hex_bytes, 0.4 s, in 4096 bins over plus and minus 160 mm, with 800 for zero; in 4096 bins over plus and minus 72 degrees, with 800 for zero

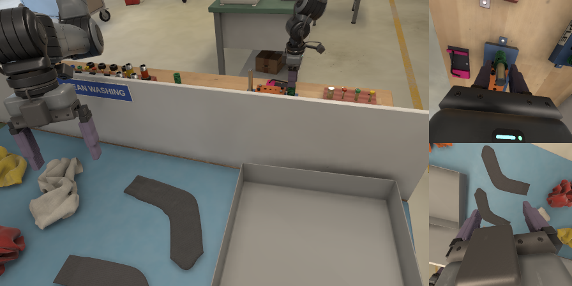R -300 341 376, 4 97 -24, -99 0 -16, 94. L 252 611 1020, 0 100 0, -33 0 -94, 39. Base. Camera 727, -6 66 75, 100 9 0

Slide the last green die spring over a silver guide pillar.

8008008008008008000005D27CA4FC7FF8046BB7F0800800800
